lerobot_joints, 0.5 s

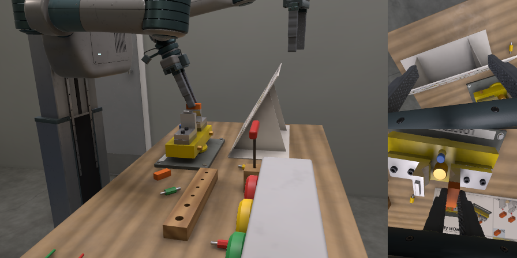R joints 87 4 -99 135 -118 97 119, 404 58 169, 37 7 -93, -20 98 0, 19. L joints 103 31 -91 76 99 -98 46, 707 219 339, 0 0 -100, 0 -100 0, 128. Torso joints 772. Base. Camera 915 -899 387, -45 85 -27, 89 46 -4
{"right_j1.pos": 86.9, "right_j2.pos": 3.8, "right_j3.pos": -98.7, "right_j4.pos": 134.5, "right_j5.pos": -118.0, "right_j6.pos": 97.2, "right_j7.pos": 119.2, "right_grip.pos": 15, "left_j1.pos": 102.8, "left_j2.pos": 31.1, "left_j3.pos": -91.4, "left_j4.pos": 76.2, "left_j5.pos": 99.3, "left_j6.pos": -97.6, "left_j7.pos": 45.6, "left_grip.pos": 100, "t1.pos": 771.9, "forward.pos": 0.0, "left.pos": 0.0, "turn_left.pos": 0.0}

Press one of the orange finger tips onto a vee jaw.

{"right_j1.pos": 86.8, "right_j2.pos": 3.8, "right_j3.pos": -98.8, "right_j4.pos": 134.5, "right_j5.pos": -118.2, "right_j6.pos": 97.0, "right_j7.pos": 118.7, "right_grip.pos": 25, "left_j1.pos": 102.7, "left_j2.pos": 31.1, "left_j3.pos": -91.4, "left_j4.pos": 76.2, "left_j5.pos": 99.2, "left_j6.pos": -97.5, "left_j7.pos": 45.6, "left_grip.pos": 100, "t1.pos": 772.4, "forward.pos": 0.1, "left.pos": 0.0, "turn_left.pos": 0.0}
